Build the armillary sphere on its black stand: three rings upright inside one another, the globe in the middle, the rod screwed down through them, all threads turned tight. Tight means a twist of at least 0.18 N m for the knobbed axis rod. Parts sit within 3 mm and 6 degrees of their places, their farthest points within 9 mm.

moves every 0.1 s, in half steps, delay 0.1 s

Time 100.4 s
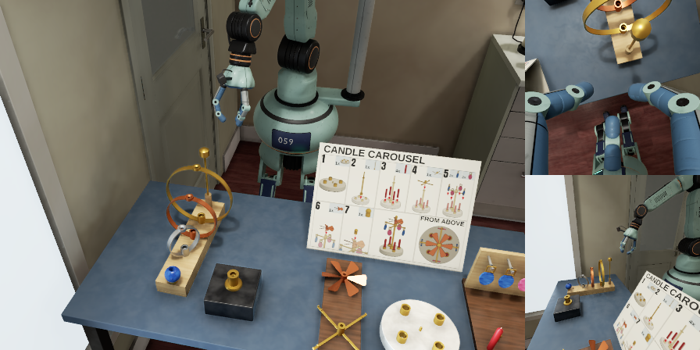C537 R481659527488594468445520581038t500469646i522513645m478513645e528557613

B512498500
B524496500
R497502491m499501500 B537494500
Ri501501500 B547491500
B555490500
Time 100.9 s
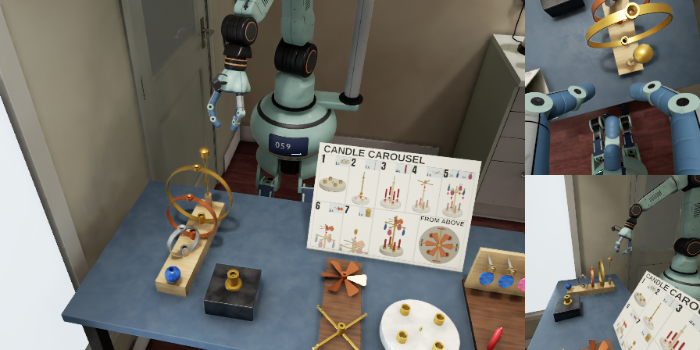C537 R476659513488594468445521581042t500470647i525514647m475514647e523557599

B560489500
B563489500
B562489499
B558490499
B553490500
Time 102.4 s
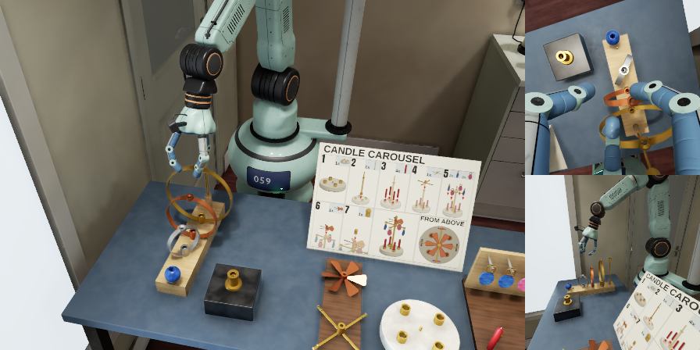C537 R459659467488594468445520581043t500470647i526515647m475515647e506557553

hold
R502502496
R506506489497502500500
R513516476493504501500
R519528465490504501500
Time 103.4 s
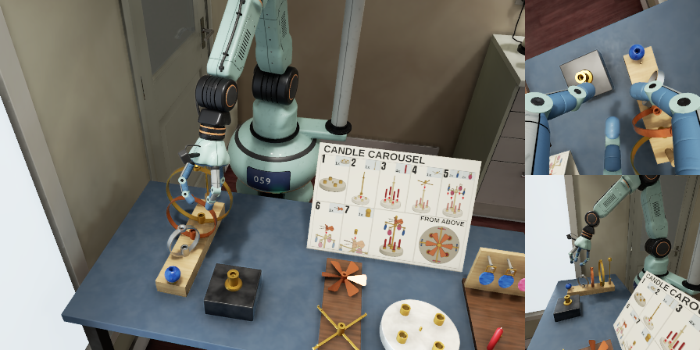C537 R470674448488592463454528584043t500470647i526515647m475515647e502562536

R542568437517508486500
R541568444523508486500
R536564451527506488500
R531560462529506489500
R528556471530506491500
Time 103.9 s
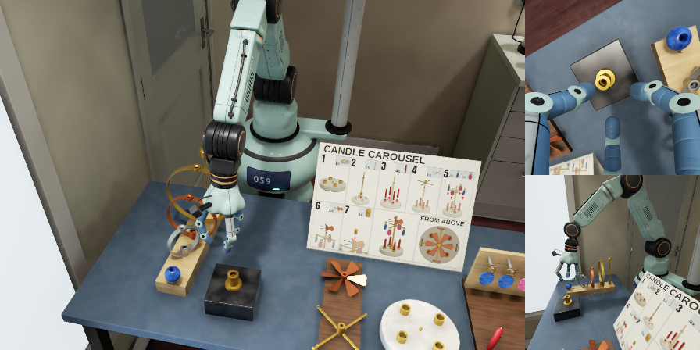C537 R481692435497599485463513592043t500470647i526515647m475515647e499576511

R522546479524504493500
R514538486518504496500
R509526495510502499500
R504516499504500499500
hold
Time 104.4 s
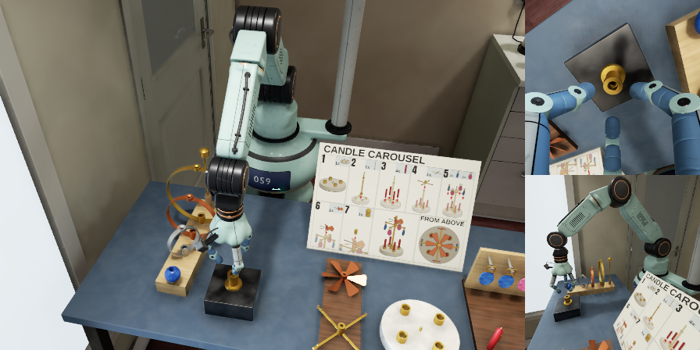C537 R485701432500600500466500594043t500470647i526515647m475515647e498585501

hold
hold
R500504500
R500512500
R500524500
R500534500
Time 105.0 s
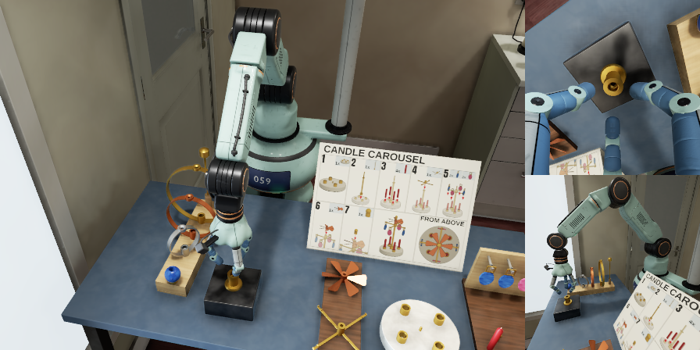C537 R485703432500600500465500594043t500470647i526515647m475515647e498587499

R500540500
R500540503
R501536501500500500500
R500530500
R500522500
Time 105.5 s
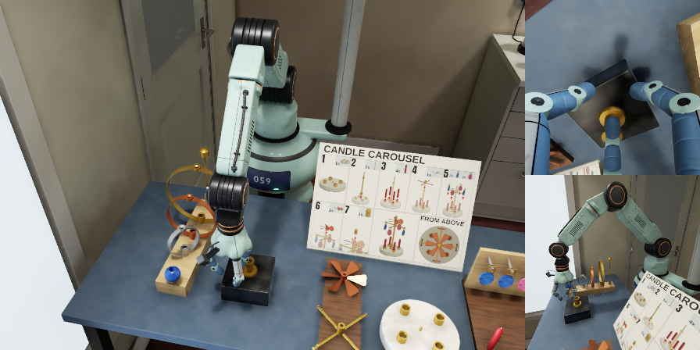C537 R485713432500600501465500594043t500470647i526515647m475515647e497592495

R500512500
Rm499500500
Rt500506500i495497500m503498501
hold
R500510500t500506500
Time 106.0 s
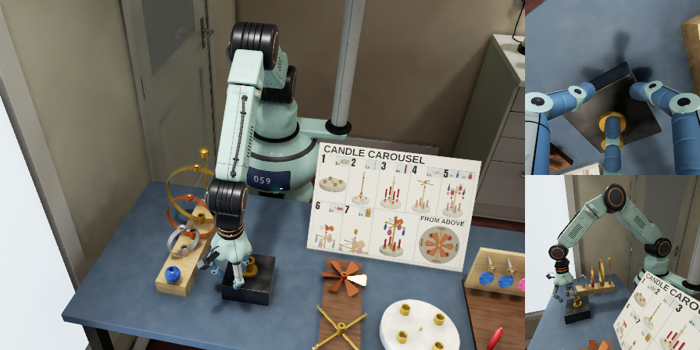C537 R485714432501600501465499594041t500471647i525515647m476514646e497592495

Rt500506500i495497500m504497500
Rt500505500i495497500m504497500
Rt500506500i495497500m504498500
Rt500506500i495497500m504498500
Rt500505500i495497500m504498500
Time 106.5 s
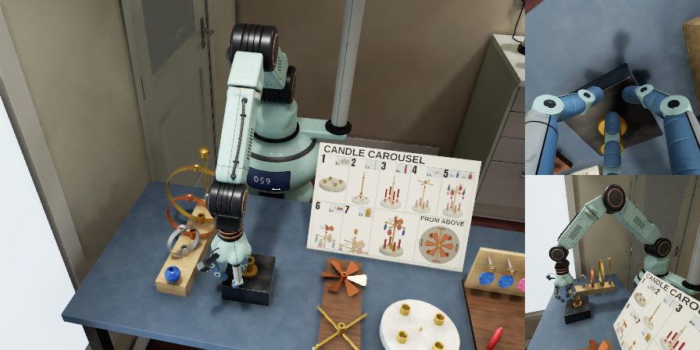C537 R485716432501600501465500594023t500482647i517510647m482510647e497593494

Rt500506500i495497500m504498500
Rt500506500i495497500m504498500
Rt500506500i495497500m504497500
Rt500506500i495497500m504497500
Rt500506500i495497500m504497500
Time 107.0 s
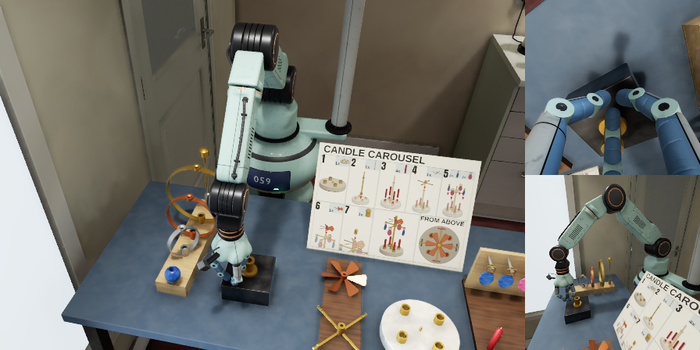C537 R485716432500600500465500594009t500490647i511506647m487508647e497593494

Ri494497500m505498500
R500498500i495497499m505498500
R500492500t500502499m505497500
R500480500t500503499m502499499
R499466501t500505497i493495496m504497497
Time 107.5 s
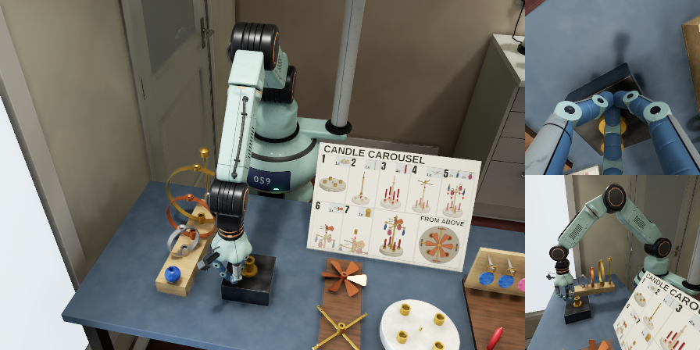C537 R485714432500600500465500594000t500493648i507505648m492505648e497591495

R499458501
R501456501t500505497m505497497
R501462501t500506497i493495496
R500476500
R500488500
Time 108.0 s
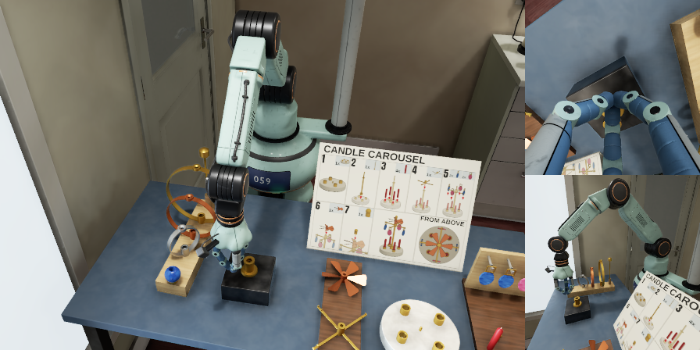C537 R485705432500600500465500594000t500494647i506504648m492504647e498587499

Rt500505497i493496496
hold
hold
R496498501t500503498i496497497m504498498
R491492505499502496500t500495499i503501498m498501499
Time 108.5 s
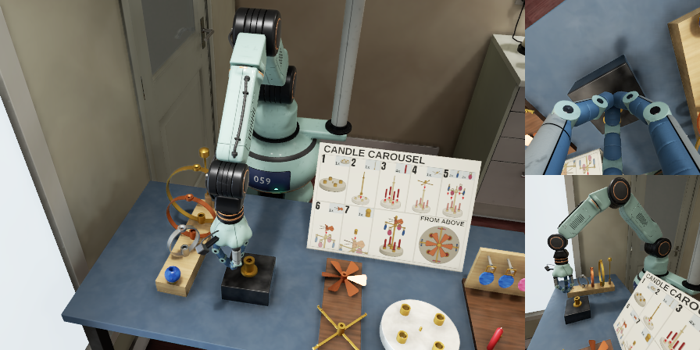C537 R485703432500600500465500594000t500494647i506505648m492504647e498586500

R480484517496504490500t500487500i510506499m492505500
R468476528495504486500t500485500i512507499m490506500
R455462540489506480500t500489500
R445452553485510476500
R438448559484512474500t500499500i502501500
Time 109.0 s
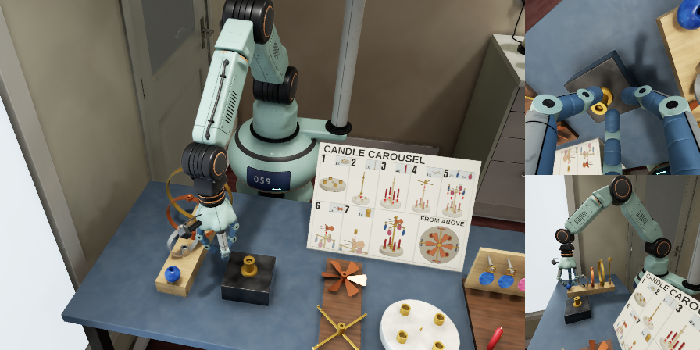C537 R477696439513599493470510595024t500479647i517511646m483510647e493581506

R436448564484510474500
R436448567481510477500t500501500i500499500
R438450571479512478500
R440452576478512480500
R442454578479512481500
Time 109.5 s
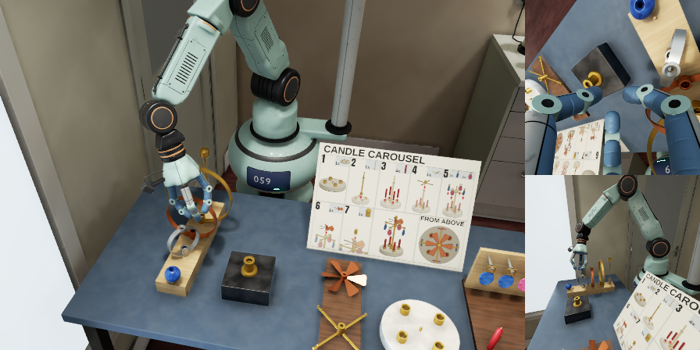C537 R459681459534590471487535593026t500479647i518510646m482510647e483569528

R446458579478512483500
R449462582476510484500
R451466585475512485500
R456472590473512487500
R461484590475512488500
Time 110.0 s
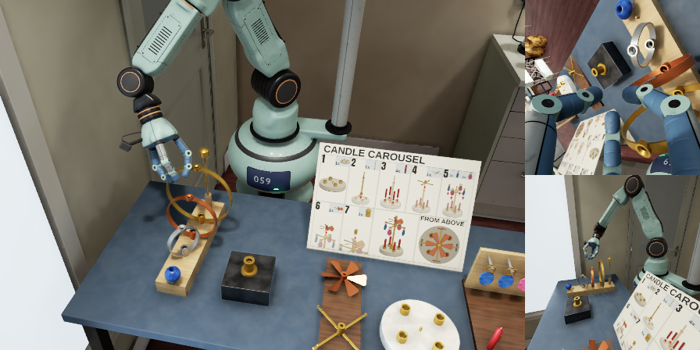C537 R447671478541576449503555584025t500479647i518510646m482510647e479566541

R467496590472514488500
R473510590471516489500
R480524586471516489500
R487540576471516489500
R490554568471516489500
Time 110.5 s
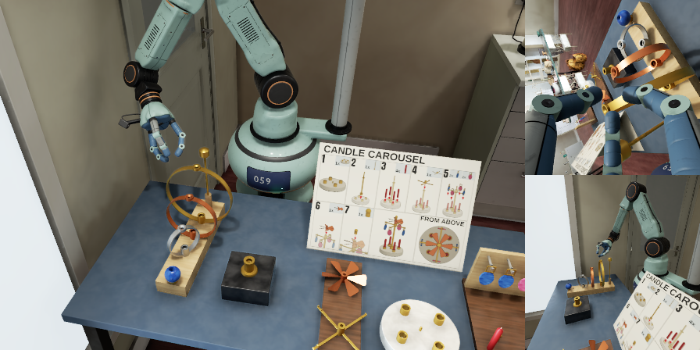C537 R439673503537551423523576561025t500479647i518510646m482510647e465569555

R495566555469514491500
R498574544469512491500
R501582530469512491500
R502588520469510491500
R505590509470510492500
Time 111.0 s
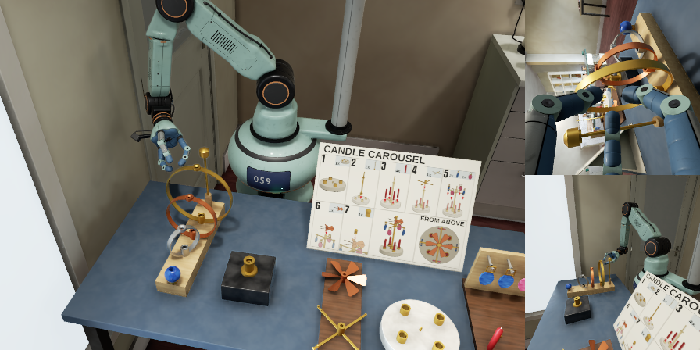C537 R438690513531525408535586536025t500479647i518510646m482510647e443586563

R508588500472510494500
R513574493478508494500
R512556489485506495500
R507532490493504498500
R506516494497502500500
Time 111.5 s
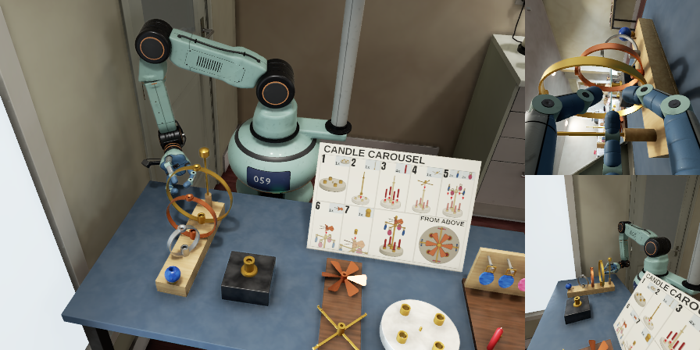C537 R441709512525504403542590514025t500479647i518510646m482510647e424617567

R503506497
hold
hold
R500500494
R502500487
R502500473500500497500
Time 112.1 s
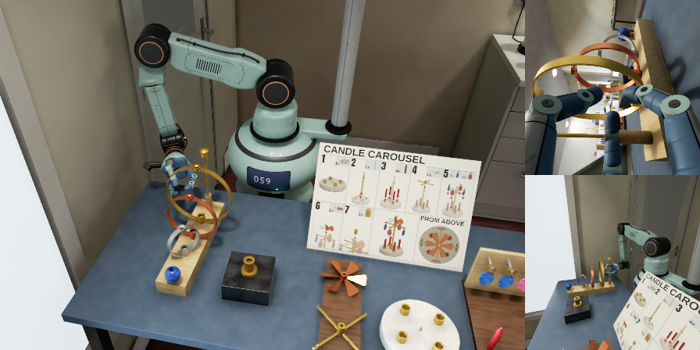C537 R441710511525503403542590514025t500479647i518510646m482510647e423620566

R504498460
R498498455
R494500456
R491500456
R492500457
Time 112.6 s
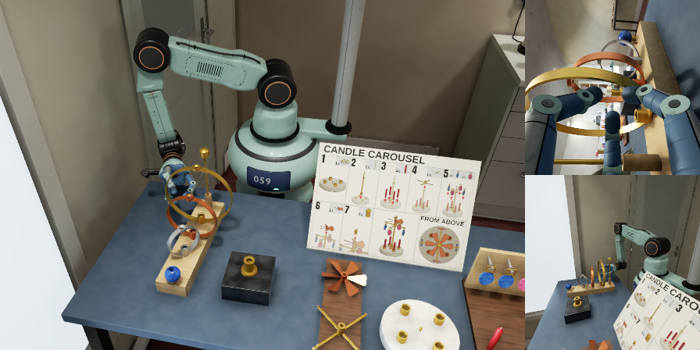C537 R441710501525503403543589514025t500479647i518510646m482510647e423620556

R497500465
R499498473
R500494492
R501486510
R507466519
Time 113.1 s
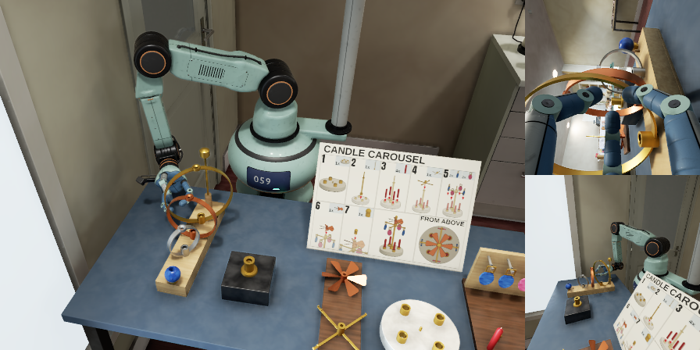C537 R440709493525503403543589514025t500479647i518510646m482510647e425620548

R512444519
R519428515
R522420512
R522420509
R521428508
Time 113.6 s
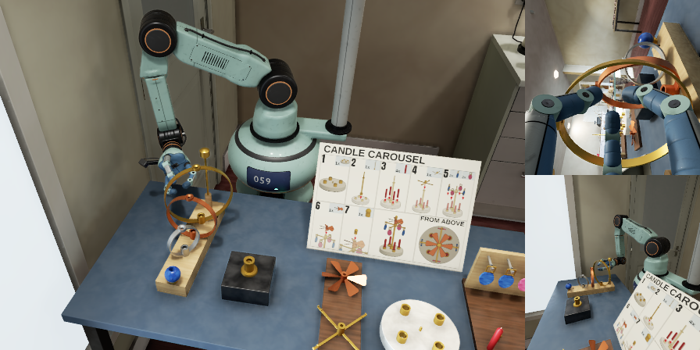C537 R443694498524504403543589514025t500479647i518510646m482510647e431604553

R517448506
R508470503
R501488501
hold
R500500500
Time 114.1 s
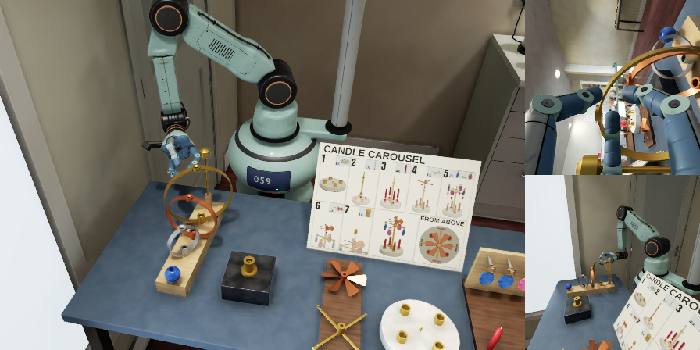C537 R447682499524504403543589514025t500479647i518510646m482510647e438592555

hold
hold
R500500497
R500500492
R503500483500502500500
R506500475
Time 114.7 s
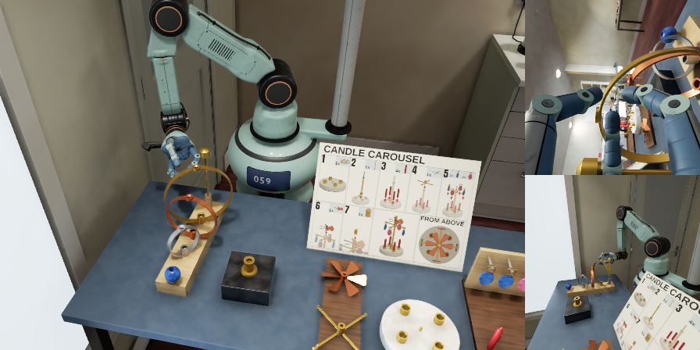C537 R447682498524503403543589514025t500479647i518510646m482510647e439592554

R506500472500502500500
R506500475
R505500482
R502500490t500505500i496498500m504497500
R500500494
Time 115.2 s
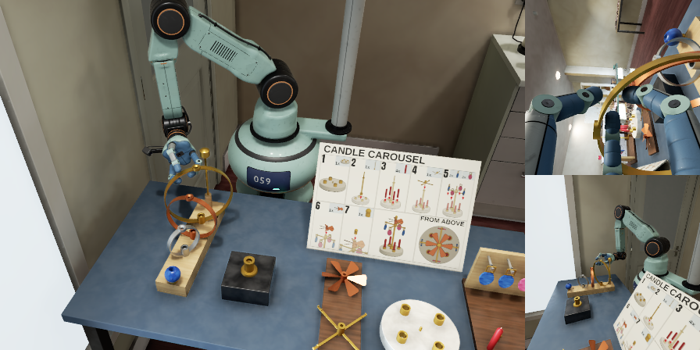C537 R449682491523503403543589513025t500479647i518510646m482510647e440592548

R500498497t500505500i496498500m505497500
Rt500505500i496498500m505497500
Rt500505500i496498500m505498500
Rt500505500i496497500m505497500
R499500499t500505500i496497500m505497500
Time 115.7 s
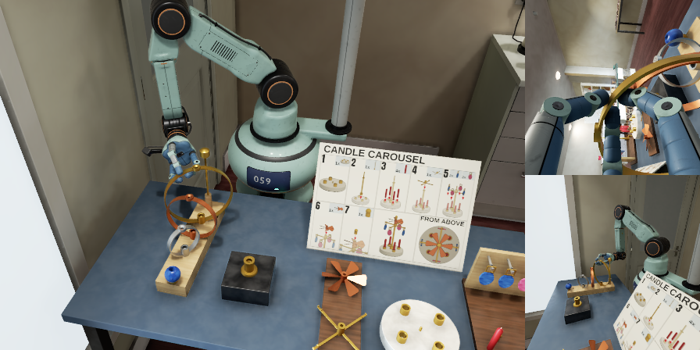C537 R449681491523503403543589513010t500488647i512507647m489506647e440592548

Rt500500499i496497500m505497500
Rt500499499i495497499m506497499
Ri495497499m505497499
Ri495497499
R500498500t500506497i492495495m509494494
Rt500519490i477486482m524485481
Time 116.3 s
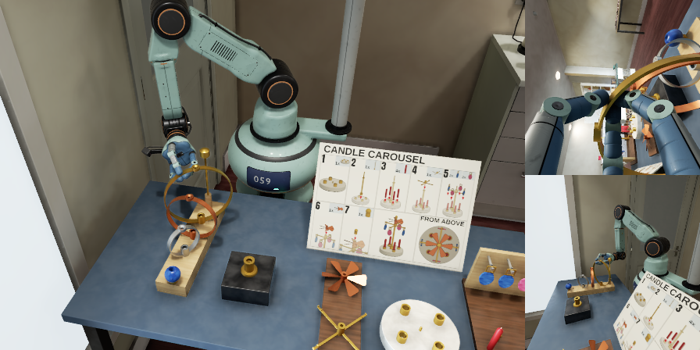C537 R448682491523503403543589513003t500488646i508505647m495504648e440592547

Rt500529481i466480466m535479464
R500500500500500497500t500530478i464479461m537478459
R500498500502500493500i464479462
R500496500502500490500
R501490501503500492500
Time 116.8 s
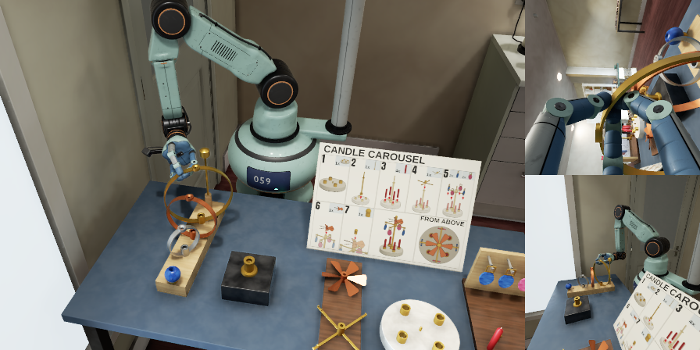C537 R448681491523503403546588514000t500491645i506504645m496503646e440592547

R501484501502500493500
R500480500500500497500
R500478500
R500482500
R500488500
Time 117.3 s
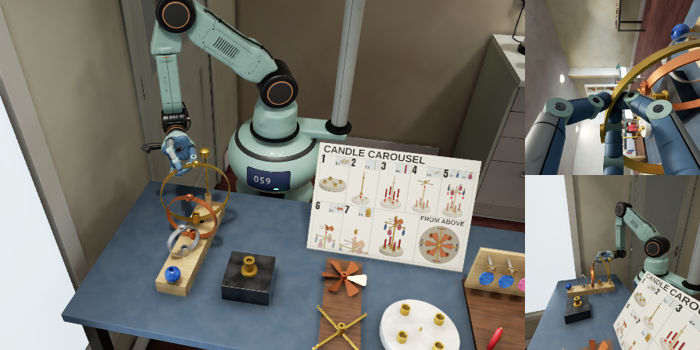C537 R449677491523504403549586515000t500491645i506503646m497504646e444588548

hold
hold
Rt500528480
hold
hold
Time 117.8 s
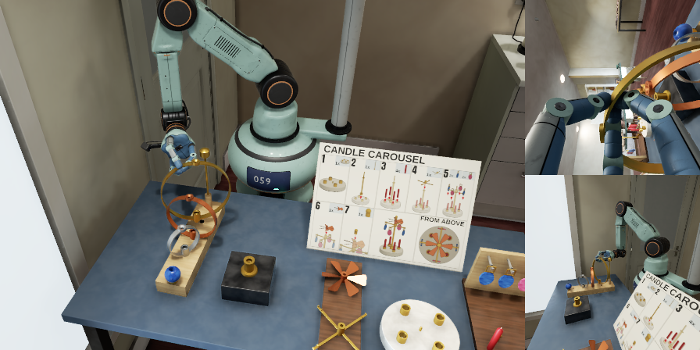C537 R448676491523503403549586515000t500491645i507503646m498503645e445587548

R501494501
R504486502501498499500
R510468504500494497500
R517450509502490496500
R528432509504484496500
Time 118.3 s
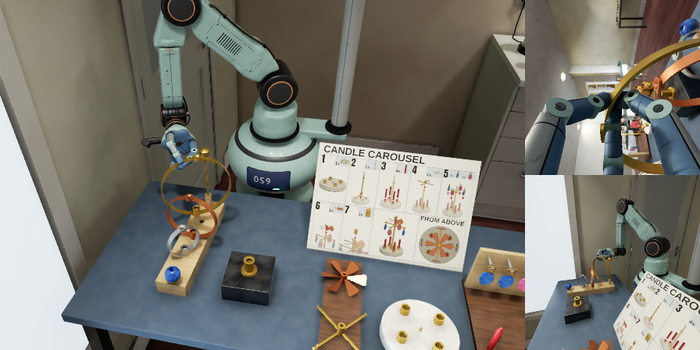C537 R451669492527504404550585518000t500491645i507503646m498503645e450581550

R541420508504478496500
R551418501504472496500
R554422490504468496500
R554432473503466497500
R552446459500464497500
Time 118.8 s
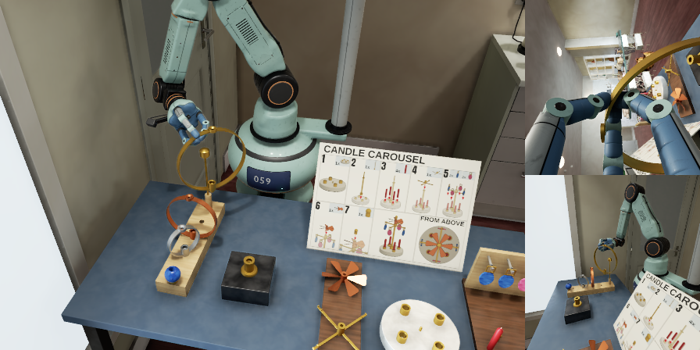C537 R464649490551507414546582534000t500491645i507503646m498503645e472567550

R548466440500462497500
R543484426499464499500
R540502415499466499500
R536516407499466499500
R535526403500468500500m534477460
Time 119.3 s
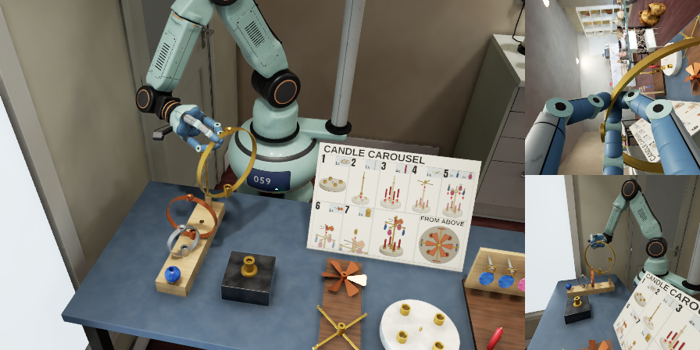C537 R476645473575506434534582546000t500491645i507503646m498503645e474568540

R535532400500470500500
R533534399499472499500
R533536399499472499500
R533540405500474500500
R532540414500476500500
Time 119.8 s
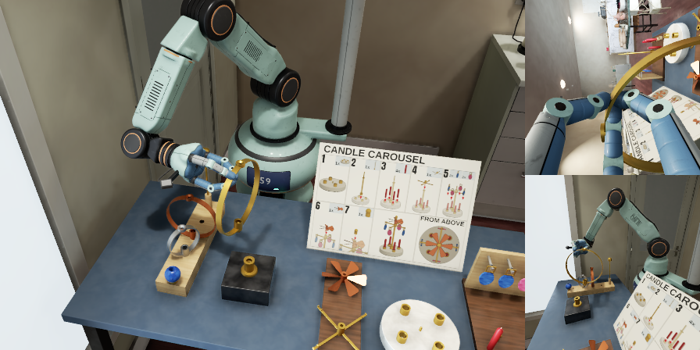C537 R487655445592506461518582554000t500491645i507503646m498503645e469586513

R527538433500482500500
R521536452501488499500
R512526475501494499500
R503516489500498500500
R500506497
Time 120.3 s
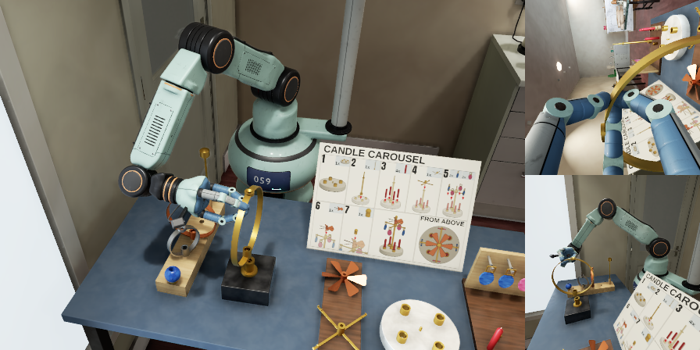C537 R492663434596506472511582556000t500491645i507503646m498503645e469597502

R500502500
Rm534477459
hold
R499500499501500499500
R499500499507498496500t501528480
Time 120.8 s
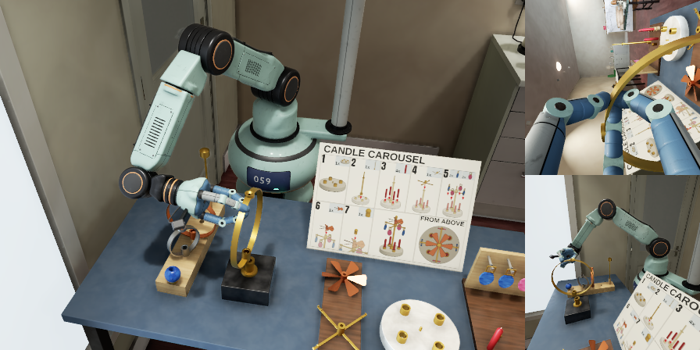C537 R492663434596506472512582556000t500491645i507502646m498503645e469598502

R499500499511496492500t501528480m534476459
R499504499509496492500t501528480
R499510499t501528480
R500512500t501528480
R500514500t501528480
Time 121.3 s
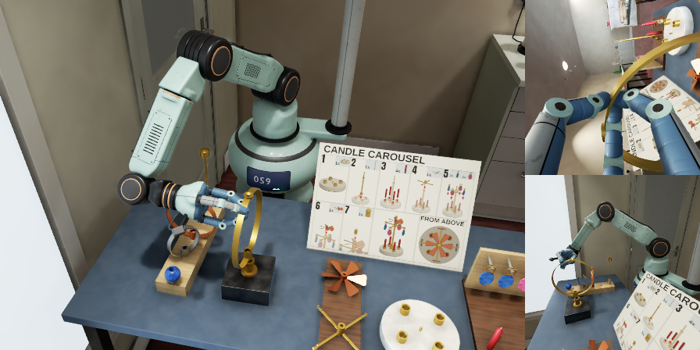C537 R492664434597503474514578561000t500491645i507502646m498503645e468601501

R500514500t501528480
R500512500t501528480
R501514501t501529479m533477460
R500514500t501530479m533478461
R500514500t501531478
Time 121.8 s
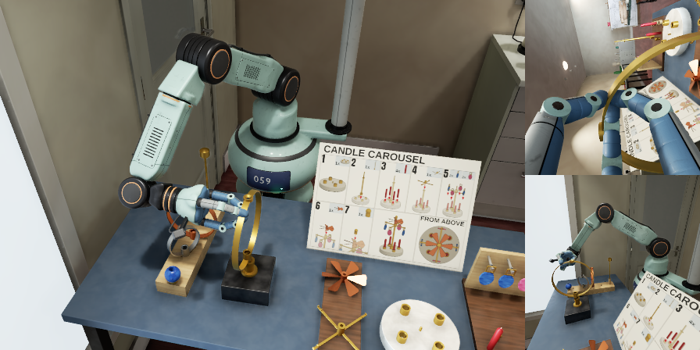C537 R492666434597502474514578560000t500487646i507499645m498500645e467602500

Rt501532478m535482462
Rt500533476
hold
R501510501
R501504501
R501496501t500533477
R500490500m534481462
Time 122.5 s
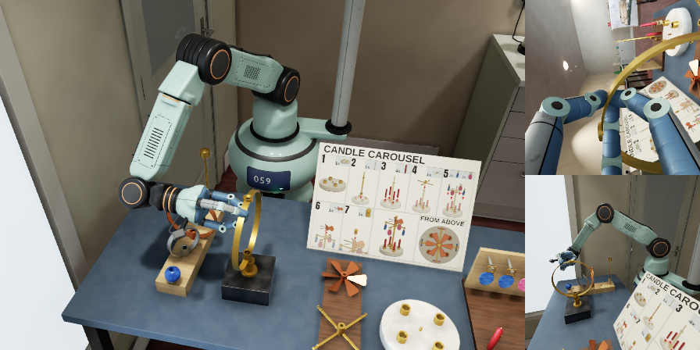C537 R492666434597502474515578560000t500487646i507499645m498500645e467602500

R500486500
R500488500t500530479
hold
hold
Rm533478461
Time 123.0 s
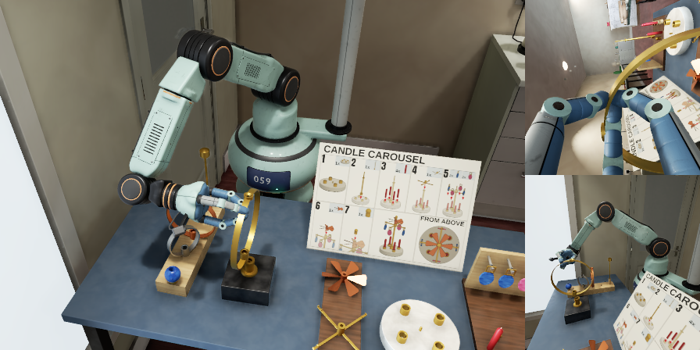C537 R492664434597503474514578561000t500489645i508500645m499502645e468601501

hold
R500500503506502494500
R500500506510502487500
R500504503
R500510500
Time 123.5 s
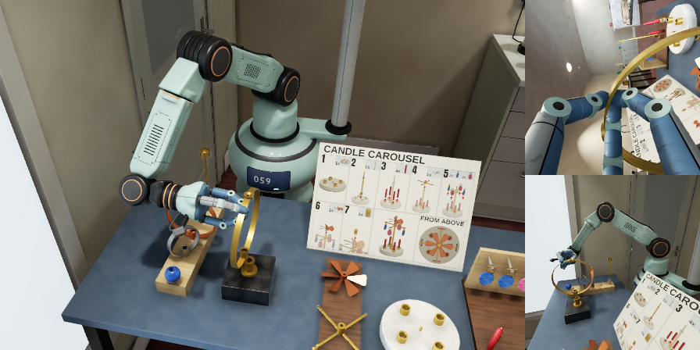C537 R492664434596499473519575564000t500489645i508500645m499502645e467602500

R500510500501500499500
R500508500
R500510500
R500512500
R501514501t500531478
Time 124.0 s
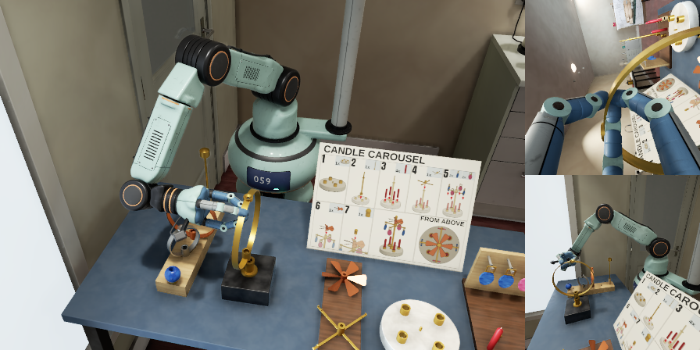C537 R492666434596498473519574564000t500488646i508500645m499501645e467604499

R501514501
hold
Rt500533476m534482462
R499512501
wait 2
R500504500
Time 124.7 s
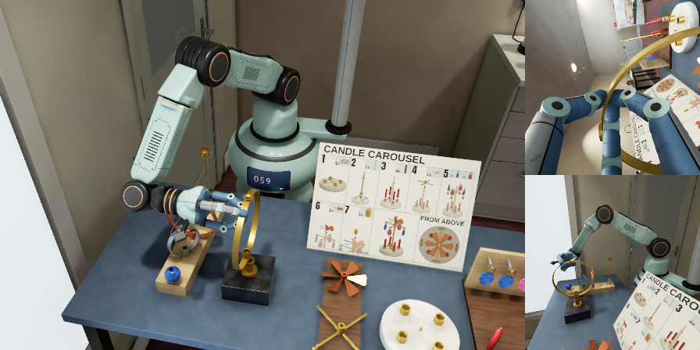C537 R492666434596497473520575564000t500487646i507498645m498500644e466604499

R501496501
R501490501
R500484500t500532478m533480462
Rt500531478
hold
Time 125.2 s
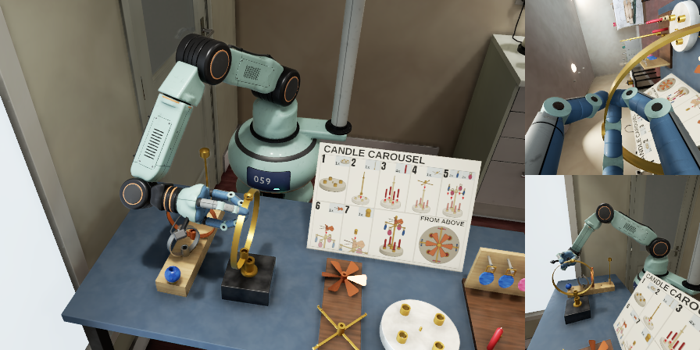C537 R492664434596498473519574564000t500489645i508500645m499502645e467602500

hold
R501500501502502493500
R500500503502504487500
R500504503
R500508500
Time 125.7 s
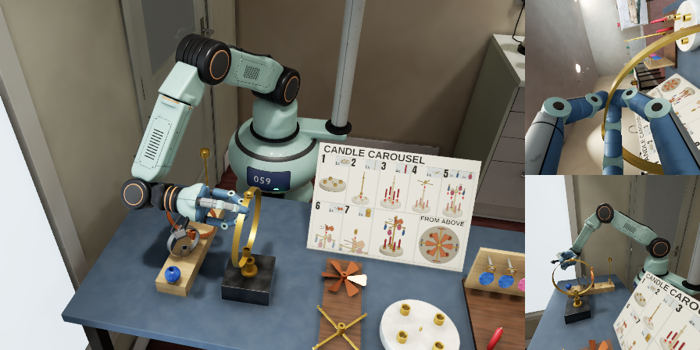C537 R492664435596493472524573564000t500489645i508500645m499502645e466603500

R501510499m533478461
R500512500
R500512500
R500512500
R501514501
